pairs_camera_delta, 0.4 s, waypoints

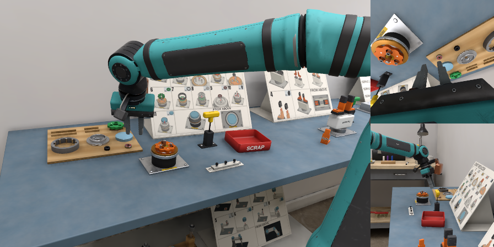R -148 18 785, -10 71 70, -99 -5 -9, 26. Camera 1258, 8 -93 -37

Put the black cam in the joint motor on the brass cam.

position x=-58 y=+7 z=+17 rotation rx=-18.7 ry=+18.3 rz=+9.6
